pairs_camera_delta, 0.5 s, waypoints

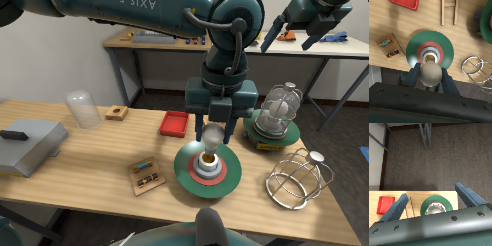R 279 -212 433, -3 28 96, 100 -7 5, 110. L 59 27 335, 0 75 67, 99 8 -10, 46. Base. Head 7 42. Camera 406, 0 -74 -67

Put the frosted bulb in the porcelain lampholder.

R: position x=+0 y=+0 z=+0 grip=+1 | L: position x=-1 y=+21 z=+20 rotation rx=+0.0 ry=+0.7 rz=+0.2 grip=-1 | base forward=-1 left=+0 turn_left=+0.0
